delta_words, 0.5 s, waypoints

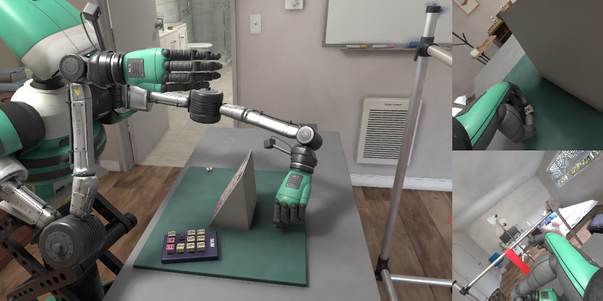R -57 135 686, 84 13 52, 54 -15 -83, 96, tips 15 -12 123, 21 106 124, 4 106 125, -13 107 122, -28 104 102. L 130 560 735, 1 100 0, 51 -1 86, 12, tips 17 -28 107, 17 -66 108, 6 -43 74, -10 -40 66, -22 -39 60. Camera 575, -2 43 90, 100 4 0

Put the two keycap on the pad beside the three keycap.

R right 0 L right 0 close 9t500497500i501508500m500500500r500500500l500500500
